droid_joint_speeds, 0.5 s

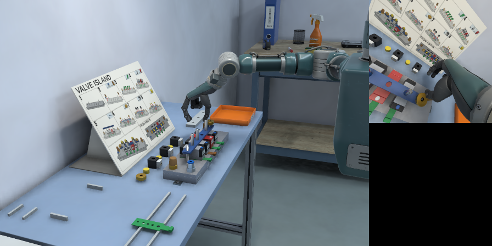R joints 73 68 -75 93 70 -54 23, 607 -337 95, 1 1 -100, 100 10 1, 40, tips 9 20 123, 24 75 125, 7 76 126, -10 40 66, -22 39 60. Torso joints 632. Base. Camera 51 860 556, 42 -84 -34, -89 -45 -1

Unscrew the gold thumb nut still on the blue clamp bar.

[0.03, 0.19, -0.08, 0.24, -0.01, 0.04, 0.10, 0.56, 0.009, -0.004, 0.001, 0.000, 0.000, 0.000, 0.000, 0.000, 0.000, 0.000, 0.000, 0.000, 0.000, 0.000, 0.000, -0.002, 0.001, -0.001, 0.002]
